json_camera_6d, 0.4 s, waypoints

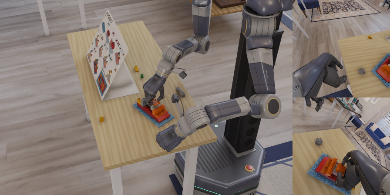R 39 27 1570, 2 75 66, -77 43 -47, 16, tips 17 25 107, 17 67 108, 6 44 64, -10 42 58, -22 41 52. L 80 159 1337, 9 25 96, 88 -47 4, 12, tips 15 -28 124, 15 -66 125, 6 -43 74, -10 -40 66, -21 -39 60. Base. Camera 1111, -2 -75 -66
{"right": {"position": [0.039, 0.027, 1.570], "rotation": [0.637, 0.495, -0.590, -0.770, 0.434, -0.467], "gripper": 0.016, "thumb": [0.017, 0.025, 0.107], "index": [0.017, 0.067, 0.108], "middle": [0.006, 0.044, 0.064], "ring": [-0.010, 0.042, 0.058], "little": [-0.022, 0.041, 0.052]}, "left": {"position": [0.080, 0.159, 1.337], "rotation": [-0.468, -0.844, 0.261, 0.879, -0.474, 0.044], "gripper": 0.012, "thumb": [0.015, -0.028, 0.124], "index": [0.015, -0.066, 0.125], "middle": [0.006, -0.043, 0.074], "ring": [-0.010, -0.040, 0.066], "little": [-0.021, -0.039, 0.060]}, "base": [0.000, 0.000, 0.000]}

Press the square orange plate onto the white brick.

{"right": {"position": [0.039, 0.033, 1.572], "rotation": [0.629, 0.461, -0.626, -0.773, 0.458, -0.439], "gripper": 0.000, "thumb": [0.017, 0.027, 0.105], "index": [0.018, 0.063, 0.106], "middle": [0.006, 0.044, 0.064], "ring": [-0.010, 0.042, 0.058], "little": [-0.021, 0.041, 0.053]}, "left": {"position": [0.080, 0.159, 1.337], "rotation": [-0.468, -0.844, 0.261, 0.879, -0.474, 0.043], "gripper": 0.012, "thumb": [0.016, -0.028, 0.124], "index": [0.015, -0.066, 0.125], "middle": [0.007, -0.044, 0.074], "ring": [-0.010, -0.040, 0.066], "little": [-0.022, -0.039, 0.059]}, "base": [0.000, 0.000, 0.000]}
